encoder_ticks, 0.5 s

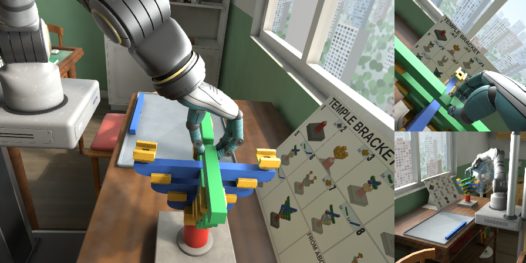R joints 69 35 26 75 20 52 -59, 464 -349 265, 1 6 -100, 100 0 1, 13, tips 13 26 104, 20 52 104, 5 51 105. Torso joints 588. Base. Camera 398 -684 493, 11 85 -51, 99 -7 10
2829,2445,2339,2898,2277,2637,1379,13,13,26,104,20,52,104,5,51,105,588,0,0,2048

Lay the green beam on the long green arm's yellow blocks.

2836,2452,2345,2919,2285,2611,1355,0,15,50,94,19,41,100,5,39,99,588,0,0,2048
